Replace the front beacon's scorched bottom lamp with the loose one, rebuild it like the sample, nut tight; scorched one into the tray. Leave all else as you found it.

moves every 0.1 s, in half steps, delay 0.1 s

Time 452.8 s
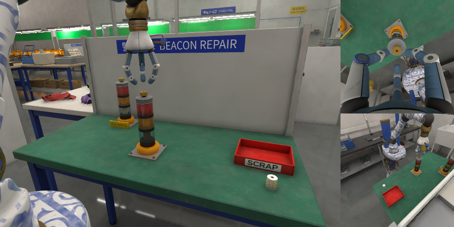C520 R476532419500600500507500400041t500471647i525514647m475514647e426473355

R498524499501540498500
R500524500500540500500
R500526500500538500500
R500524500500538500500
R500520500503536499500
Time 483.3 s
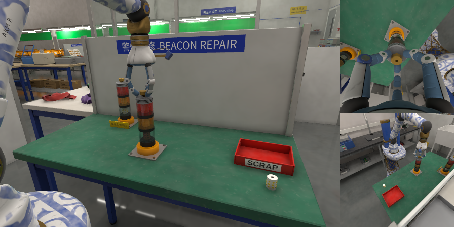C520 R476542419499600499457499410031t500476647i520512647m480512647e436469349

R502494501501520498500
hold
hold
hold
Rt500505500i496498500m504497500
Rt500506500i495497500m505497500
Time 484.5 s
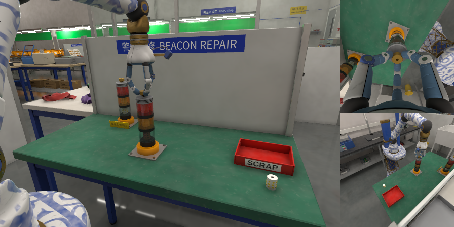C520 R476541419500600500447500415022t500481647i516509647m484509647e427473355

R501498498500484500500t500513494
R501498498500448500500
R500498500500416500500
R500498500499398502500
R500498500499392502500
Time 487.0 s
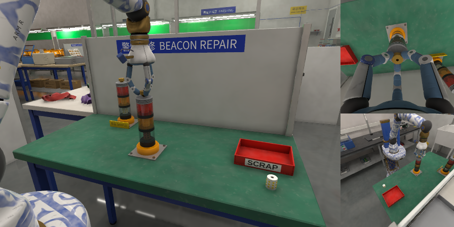C520 R476541419500600500434500576020t500482646i516509646m484510646e445468344

R500498500499388502500
R500498500499390502500
R501498498500390500500
R501496498500392500500e506500496
R501496498500390500500
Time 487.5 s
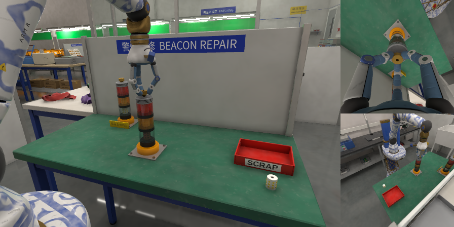C520 R476541419500600500400500495020t500482646i516509646m484510646e448469343

R500496500499390502500
R501496498499390502500
R500498500500400500500
R498500499500426500500e528504491
R498502499499448502500e560514483
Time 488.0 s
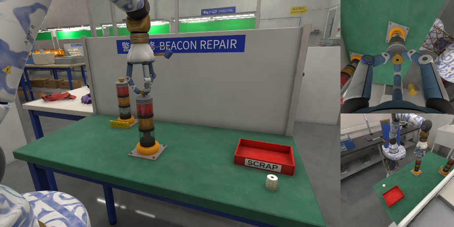C520 R476540419500600500448500414020t500482646i516509646m484510646e451469342

R500500500499458502500e589528478
R500498500502460501500i484491491m515490492e597540478
R500494500502472501500e568534484
hold
hold
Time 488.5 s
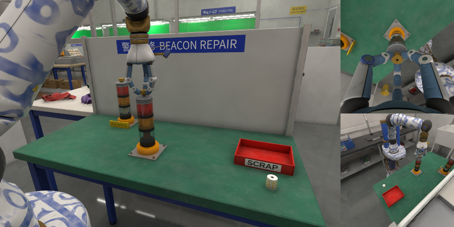C520 R476540419500600500484500401020t500482646i516509646m484509646e470476338

hold
hold
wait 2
R497498501
hold
hold
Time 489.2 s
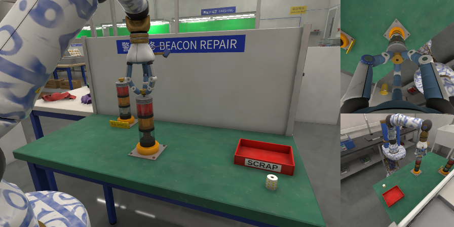C520 R476540419500600500485500401020t500482646i516509646m484509646e470476338

hold
R500488500
R496478498500506500500
R481478494500516500500
R466486487500528500500
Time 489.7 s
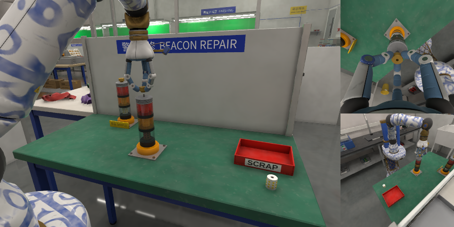C520 R475537419500600500482500402020t500482646i516509646m484509646e469476338

R455500484500534500500
R451512482500538500500
R451522482500538500500
R451528482500538500500
R455532484500538500500
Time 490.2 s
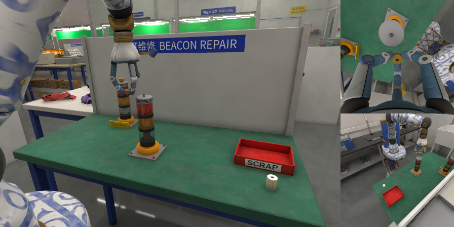C520 R463540414500600500452500412020t500482646i516509646m484509646e463470334

R456536485500540500500
R460538487500540500500
R460540487500538500500
R464542488500538500500i484492491m515489491
R466544487500538500500
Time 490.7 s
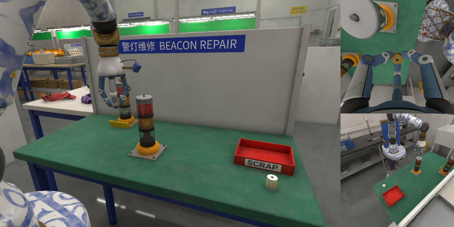C520 R452550411501600500424500434020t500482646i516509646m484509646e456467333

R468548488499538502500
R470550489502538501500
R475550491500538500500
R477550492500538500500
R479554493500538500500
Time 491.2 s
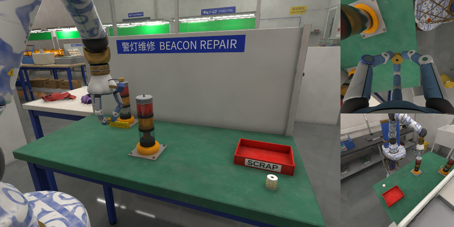C520 R445563408500600500407500464020t500482646i516509646m484509646e453466335

R482554492500538500500
R485554493500538500500i485490492m516491492
R486556496500538500500
R488556497500538500500
R491556496502540501500
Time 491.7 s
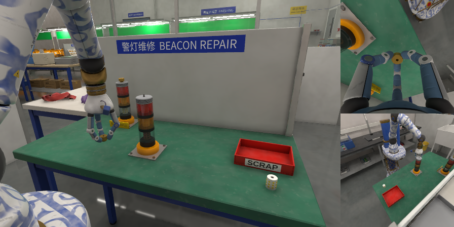C520 R440578407500600499400500499020t500482646i516509646m484509646e452469341

R495556496501538498500
R497554497501536498500
R498546499500522500500
R500534500
R500524500500502500500
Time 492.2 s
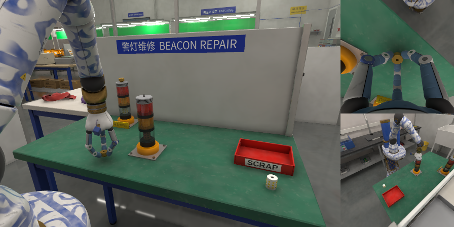C520 R439592406500600499404500527020t500482646i516509646m484509646e452473349

R500516500
hold
R500502500
hold
hold
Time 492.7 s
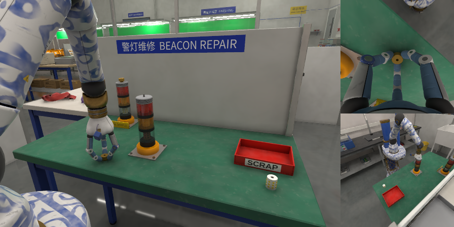C520 R439595406500600500404500527020t500482646i516509646m484509646e452475351

Rt500510496i488493494m511492494
Rt500503498i496498498m504497498
Rt500499500i501500500m499500500
Rt500499500i501501500m499501500
Rt500499500i501501500m498501500
Rt500498500i502501500m498501500
Rt500495500i504502500m496502500
hold
Ri502502500
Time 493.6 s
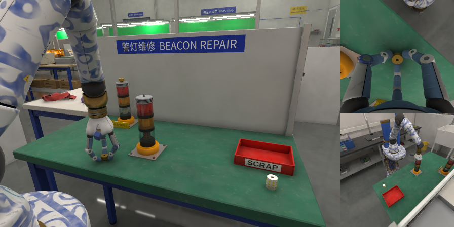C520 R439595406500600500404500527028t500478647i519511647m481511647e452475351

hold
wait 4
R503500499
hold
hold
hold
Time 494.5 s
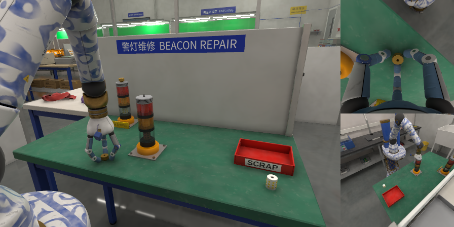C520 R440595406500600500404500527034t500475647i521512647m479512647e452475351

R500486500t500498500i502501500m498501500
R500470500500502500500t500492500i507504500m493504500
R502448501500514500500t500487500i512507500m488507500
R503432503500526500500t500483500i515509500m485509500
R505424509500534500500t500485500i514508500m486508500
